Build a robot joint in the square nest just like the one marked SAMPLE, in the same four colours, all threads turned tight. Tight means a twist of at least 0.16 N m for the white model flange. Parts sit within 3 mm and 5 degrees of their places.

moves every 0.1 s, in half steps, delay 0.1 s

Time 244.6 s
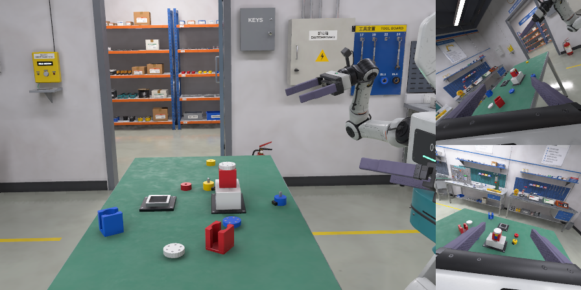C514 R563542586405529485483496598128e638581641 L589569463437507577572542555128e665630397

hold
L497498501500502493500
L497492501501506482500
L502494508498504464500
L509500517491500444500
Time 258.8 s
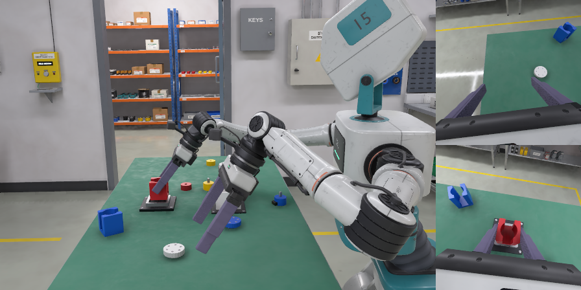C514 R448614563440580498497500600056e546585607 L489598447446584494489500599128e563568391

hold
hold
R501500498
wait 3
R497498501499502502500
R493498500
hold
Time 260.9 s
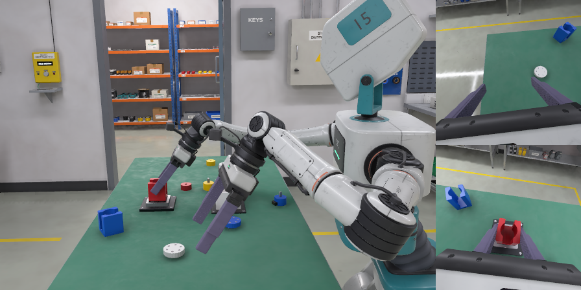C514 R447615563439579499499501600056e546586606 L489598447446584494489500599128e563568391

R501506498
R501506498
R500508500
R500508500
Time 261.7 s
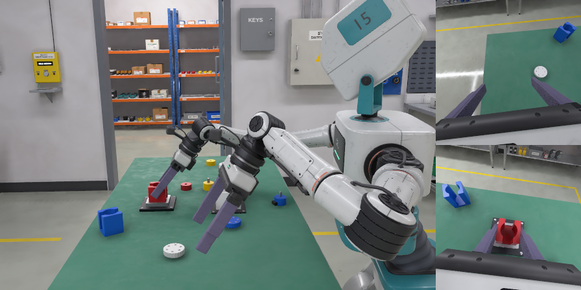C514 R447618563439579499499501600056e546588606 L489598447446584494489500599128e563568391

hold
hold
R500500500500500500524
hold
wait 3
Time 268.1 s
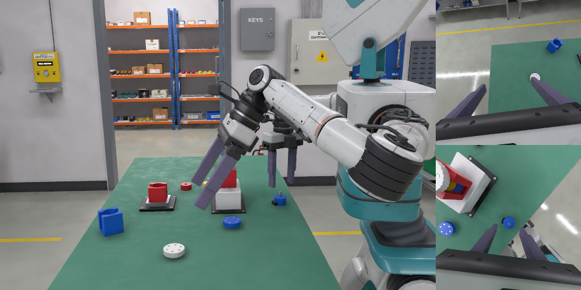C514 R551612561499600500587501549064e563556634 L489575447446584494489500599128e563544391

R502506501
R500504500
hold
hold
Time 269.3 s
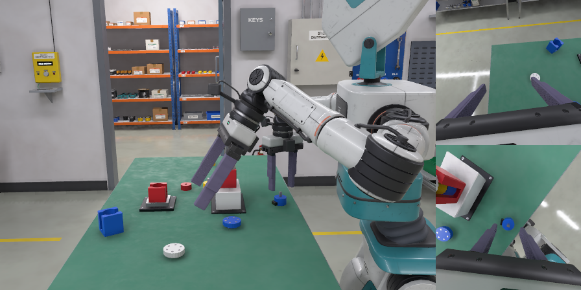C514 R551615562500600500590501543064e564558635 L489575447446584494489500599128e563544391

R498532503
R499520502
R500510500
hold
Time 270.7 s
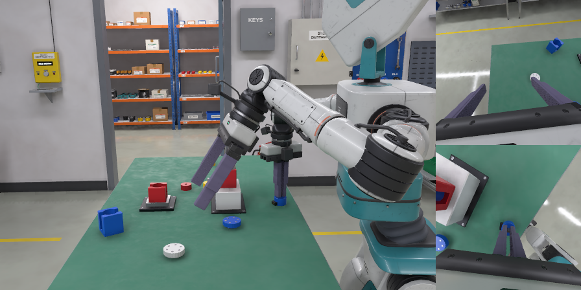C514 R550621562500600500592500539008e566561636 L489575447446584494489500599128e563544391

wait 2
R500480500
R500456500
R499424502
R494398506503502499500
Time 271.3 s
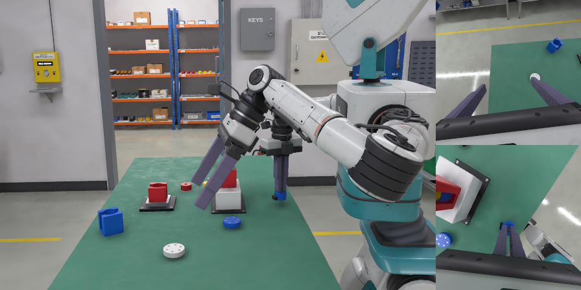C514 R550615562499600500592501539008e565559636 L489575447446584494489500599128e563544391

R490384513503506499500e501398503 Le498500499
R488382521500508500500e521380512
R478388534500512500500e537400519
R470400547500516500500e545418517
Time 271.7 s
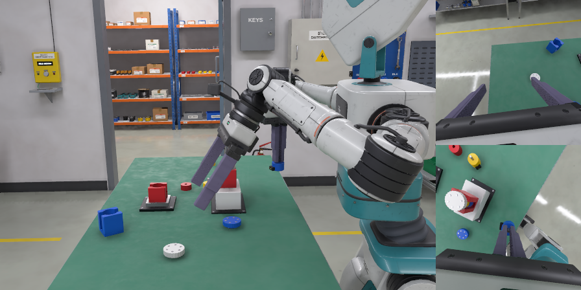C514 R548589566499600500594501534008e566540637 L489575447446584494489500599128e563544391

R457422565502522501500e550446525
R447448578502526504500e549468524
R440476590502528504500e543490525
R438496594502530504500e534510525
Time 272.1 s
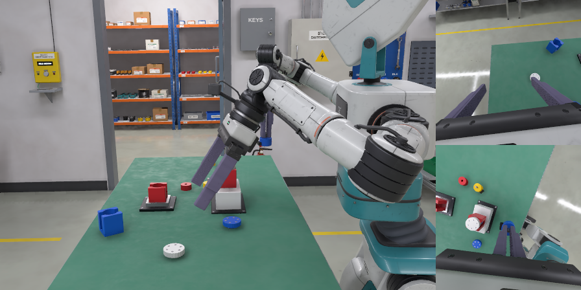C514 R538574581498600501598502518008e576527641 L489575447446584494489500599128e563545391

R444512588502530504500e526518520
R450520577502526504500
R465524552502516504500
R482524527501508503500
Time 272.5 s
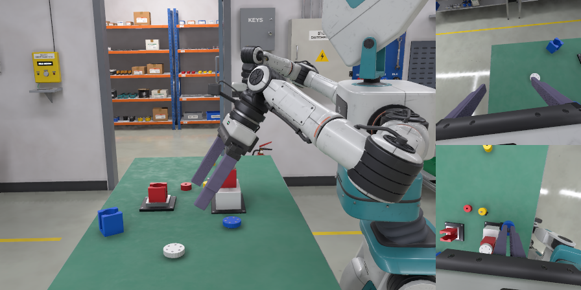C514 R526577599497600501600503497008e582530646 L489575447446584494489500599128e563545391

R492514509502504501500
hold
hold
hold
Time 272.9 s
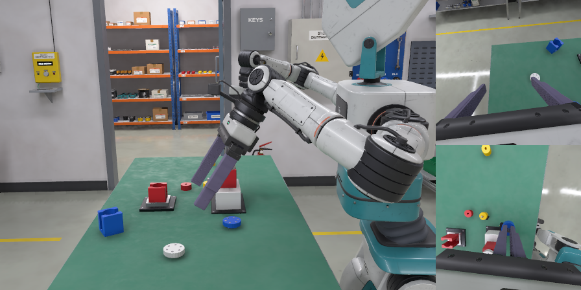C514 R525579601496600502600504495008e583531646 L489575447446584494489500599128e563545391

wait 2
B500500503
B500500513
B501500528
R499500497 L501500498500498500500 B502500542
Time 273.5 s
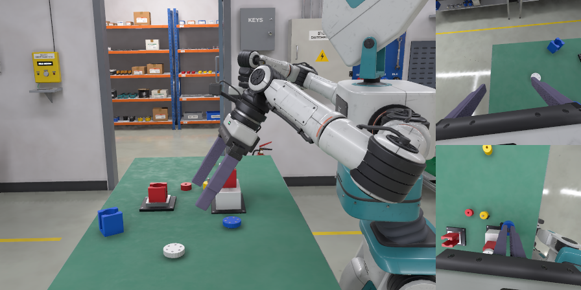C514 R524579600496600502600504496008e581531646 L490575445446584493488500599128e565545390

L500502496 B503500553
B504500562
L501500498 B504500568
R499500497 B504501571
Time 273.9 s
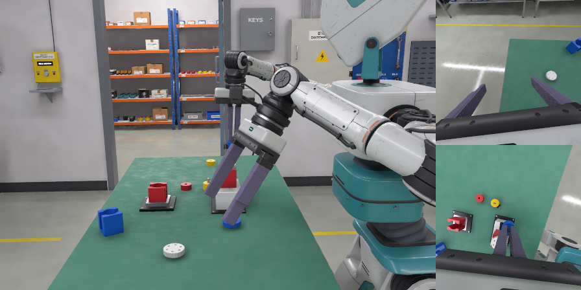C514 R511580583496600502599504512008e560531638 L502575425448584484471500596128e584545383

B504501570
B504500567
B503500560
B503500550
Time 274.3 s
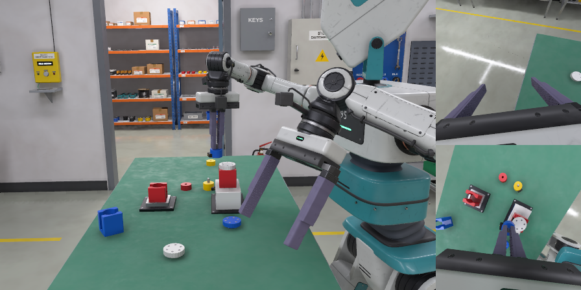C514 R497580558496600501594504533008e533531622 L523575402453584474452500587128e612545378

R501498503499500502500 B502500538
L499500502 B501500525
B500500511
R501500503 L498500503
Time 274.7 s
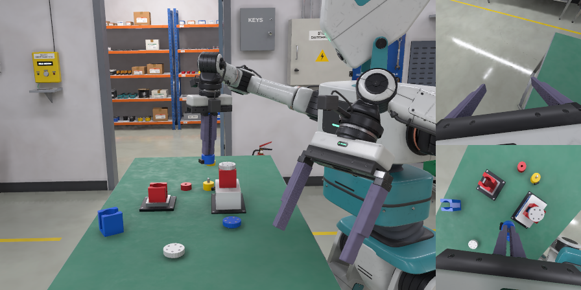C514 R492579543495600500590504544008e520531611 L537575391456584468441500581128e628545378

L497500501
hold
hold
hold
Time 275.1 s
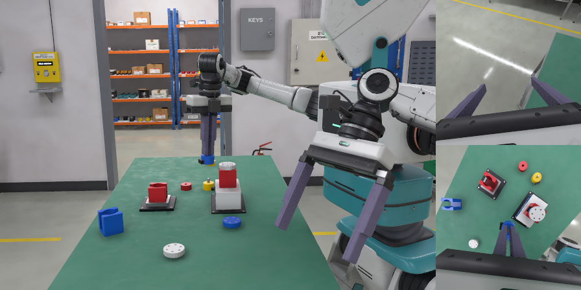C514 R492579543495600500589505545008e520532611 L537575391456584468441500581128e628545378

hold
R486506508500504500500
R468512516499510502500
R443522527499518502500
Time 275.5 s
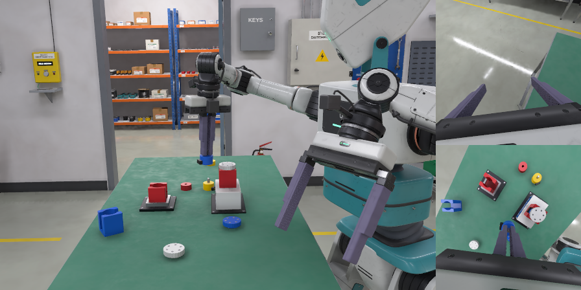C514 R490580544495600500590505543008e520532611 L537575391456584468441500581128e628545378

R422530538499524502500
R411534545498526503500
R407534545497528505500
R408538546500528504500
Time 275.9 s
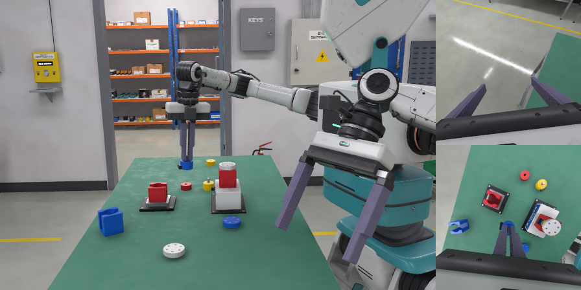C514 R473587552494600499597506526008e520535612 L537575391456584468441500581128e628545378

R409540544500526504500
R417542539498524503500
R431544534498520503500
R457540521500514504500
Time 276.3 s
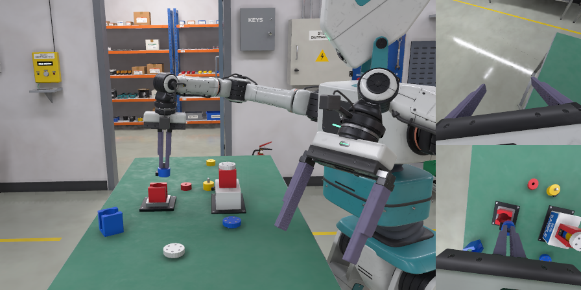C514 R454596561493600499600507506008e518539609 L537575391456584468441500581128e628545378

R482530508
R495516501
R500506500
R500504500
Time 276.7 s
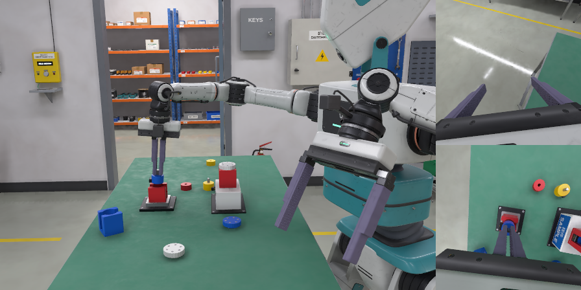C514 R450602563491600500600509502008e517541608 L537575391456584468441500581128e628545378

hold
hold
R501500498
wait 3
R500502500
R500506500500502500500
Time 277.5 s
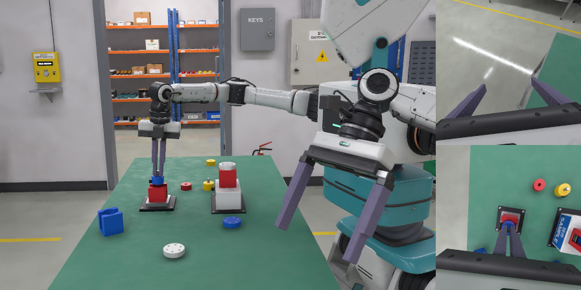C514 R450602563491600500600509502008e517541608 L537575391456584468441500581128e628545378

R500508500
R500510500
R500510500
R500508500499500497500
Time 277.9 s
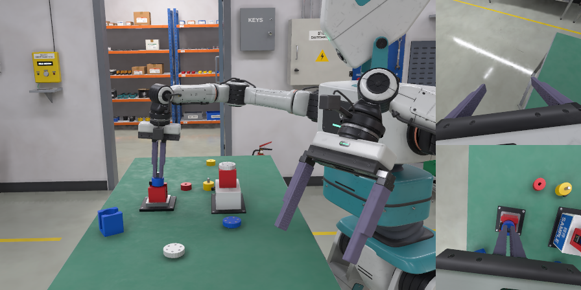C514 R450604563491600500600509501008e517542608 L537575391456584468441500581128e628545378

R500508500500500493500
R498508499501500491500
R498510499501500491500
R498510499500500493500
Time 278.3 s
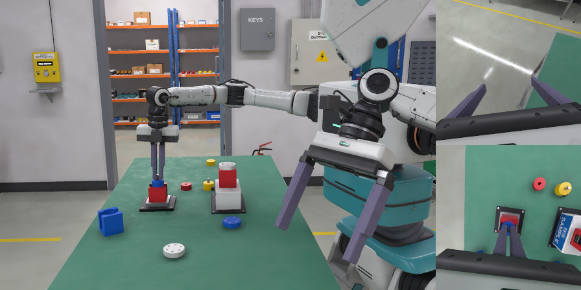C514 R450606563496600500600504501008e515543606 L537575391456584468441500581128e628545378

R500510500500500496500
R500508500
R500510500
R500510500
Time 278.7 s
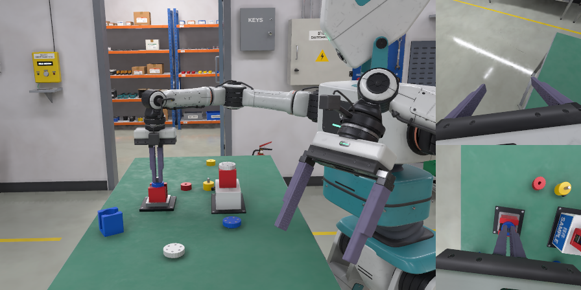C514 R450608563499600500600501501008e514543603 L537575391456584468441500581128e628545378

R500510500
R500510500
R500510500
R500510500e500496500
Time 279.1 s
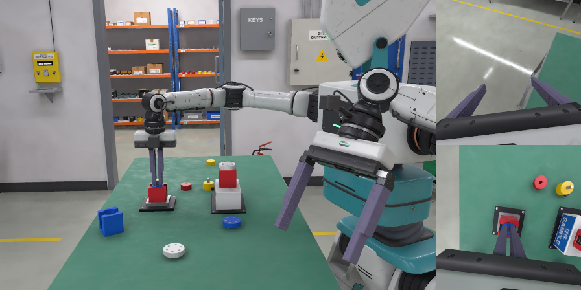C514 R450610563499600500600501501008e514544603 L537575391456584468441500581128e628545378

R500510500
R500510500
R500512500
R500510500
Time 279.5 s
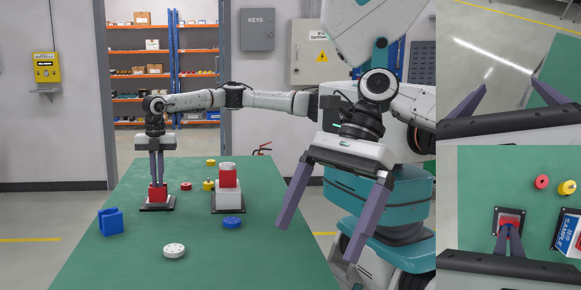C514 R450613563499600500600501501008e514544603 L537575391456584468441500581128e628544378

R500510500
R500510500
R500510500
R500510500
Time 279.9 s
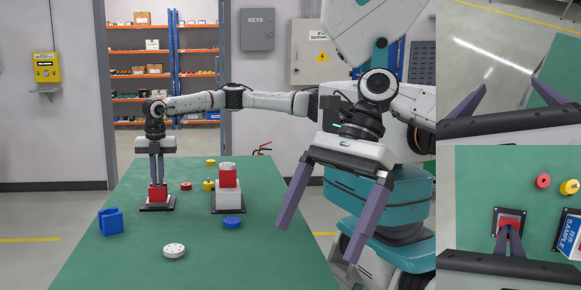C514 R450615563499600500600501501008e514545603 L537575391456584468441500581128e628544378

R500508500
hold
hold
hold
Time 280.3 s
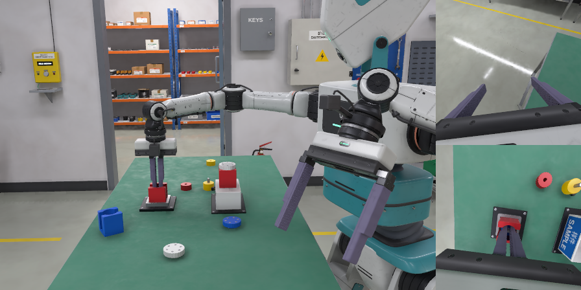C514 R450617563499600500600501501008e514546603 L537575391456584468441500581128e628544378

R500500500500500500510
R500500500500500500504
hold
hold
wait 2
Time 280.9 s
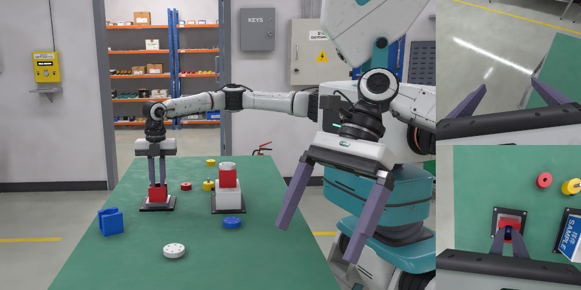C514 R450617563499600500600501501017e514546603 L537575391456584468441500581128e628544378

hold
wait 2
R500482500
R500462500
R501448503
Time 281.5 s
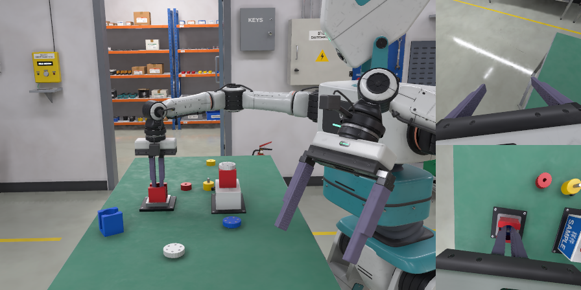C514 R450615563499600500600501501012e514545603 L537575391456584468441500581128e628544378

R501444510502500504540
R505454531509496517540
R509468552517492531540
R514478575521488540540
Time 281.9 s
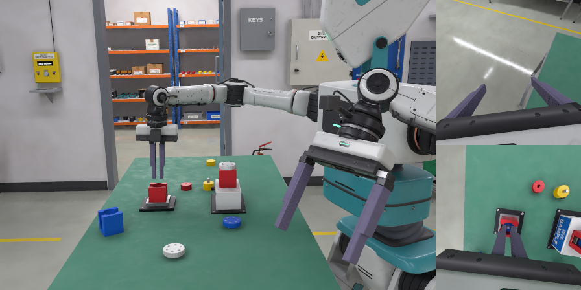C514 R450604566493600503600507503012e516541607 L537575391457584468441500581128e628544378

R518482589522486541540
R524484597522484534540
R529486600521484528500
R532490604520484521500
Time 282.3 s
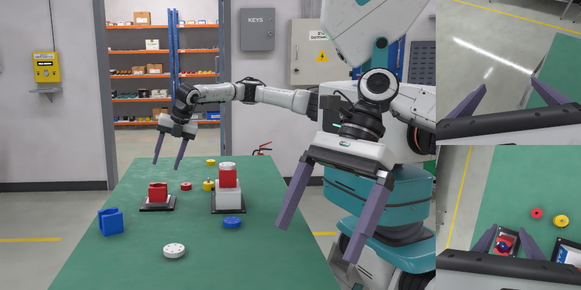C514 R454600585464592516593534516073e532543627 L537575391456584468441500581128e628544378

R535494606519484516500
R537496607516484509500
R538498610514484504500
R539500611513484498500e593530527
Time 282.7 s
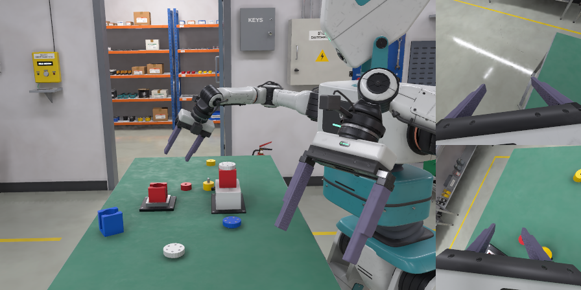C514 R462598609449583523584543532074e554549640 L537575391456584468441500581128e628544378

R540500609510484494500e588532519
R541504608508484491500
R544508607506486485500
R543512604502486480500
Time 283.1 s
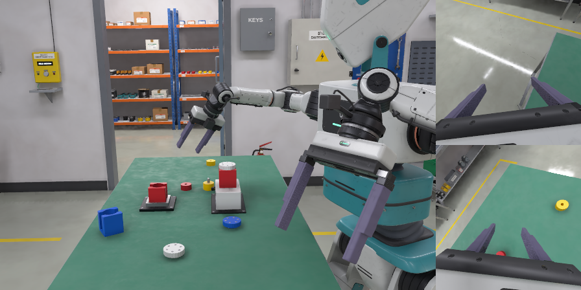C514 R471598633449583523581537546074e574555645 L537575391456584468441500581128e628544378

R543516601500484477500
R545522598497484470500e500502500
R545528593493484464500
R543536585489484459500
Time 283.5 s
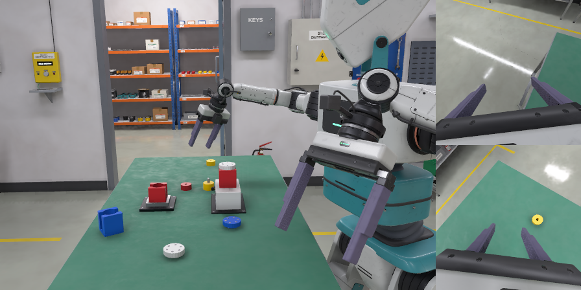C514 R481602656462591517580523555074e580556646 L537575391456584468441500581128e628544378

R542544575486486457500
R535552560486488460500
R528558544488492465500
R517550526493496480500
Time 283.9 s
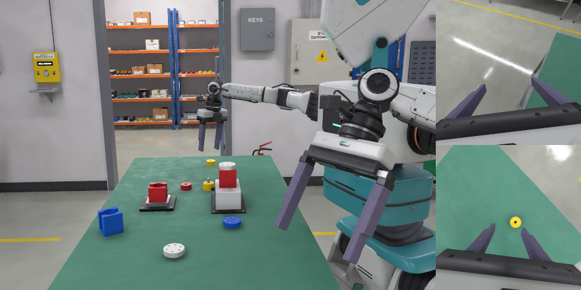C514 R490611672491600503578505563074e566551644 L537575391456584468441500581128e628544378

R506534513
R503518506
hold
hold
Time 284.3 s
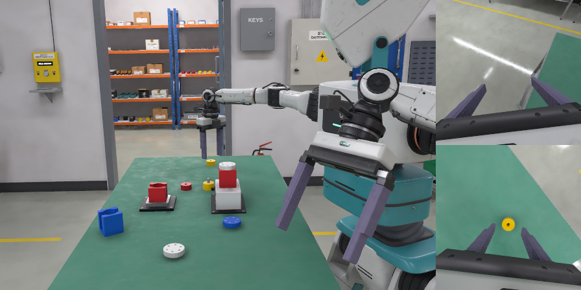C514 R492619676500600499577500564074e559550642 L537575391456584468441500581128e628544378

hold
R497500501500482500500
R496500502500462500500
R496502502500442500500
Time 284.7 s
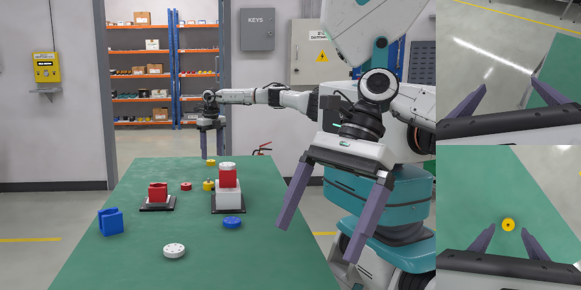C514 R492619676500600500573500568074e559550642 L537575391456584468441500581128e628544378

R498502503500426500500
R497504505501420498500
R497506505502422501500
R495508504500426500500
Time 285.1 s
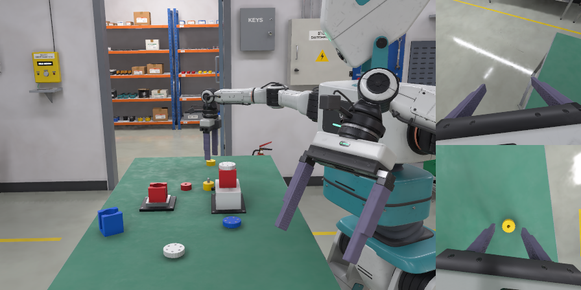C514 R491620677500600500529500596074e557549642 L537575391456584468441500581128e628544378

R497512505500436500500
R496520502500460500500
R501524503500484500500
R500514500
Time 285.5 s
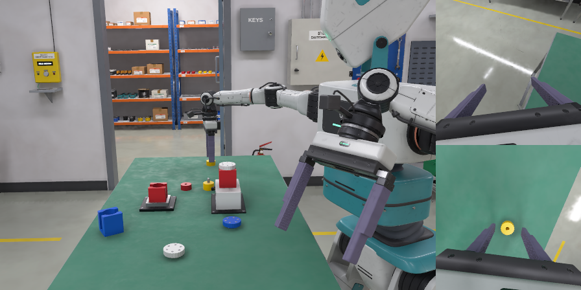C514 R491623678500600500484500599074e556549641 L537575391456584468441500581128e628544378

hold
R500500500
hold
R500500500500500500460
R500500500500500500460
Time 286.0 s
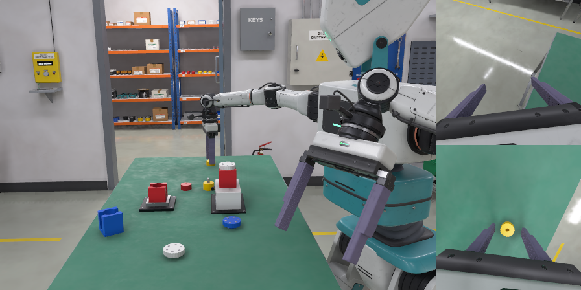C514 R491625678500600500482500598074e556549641 L537575391456584468441500581128e628544378

R500500500500500500460
R500500500500500500466
hold
hold
